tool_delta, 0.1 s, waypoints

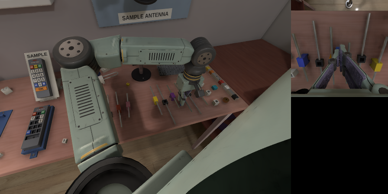R 173 455 351, 0 100 0, -96 0 -27, 0. Base. Camera 495, 0 78 63, 100 0 0

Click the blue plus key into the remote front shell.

R500500511500500499501 B499500500
